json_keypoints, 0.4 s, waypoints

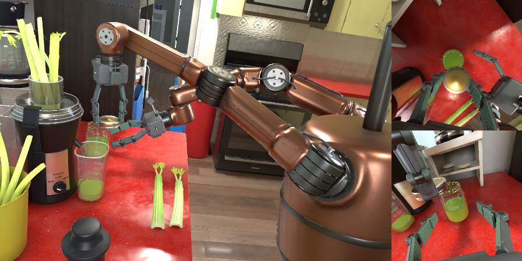R 743 361 71, 47 79 -38, 86 -51 0, 110. L 722 399 163, -1 0 -100, -26 -97 0, 72. Camera -98 959 569, 57 -72 -39, -73 -66 15
{"right": {"points": [686.3, 265.6, 116.9, 687.4, 394.4, 71.6, 799.0, 327.4, 71.1]}, "left": {"points": [722.8, 398.9, 282.6, 709.8, 355.1, 162.6, 733.4, 443.6, 162.7]}}

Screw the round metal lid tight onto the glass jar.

{"right": {"points": [707.4, 311.0, 107.5, 713.4, 437.1, 62.1, 816.2, 375.2, 62.5]}, "left": {"points": [728.6, 401.0, 281.9, 717.8, 360.8, 161.9, 739.5, 441.4, 162.0]}}
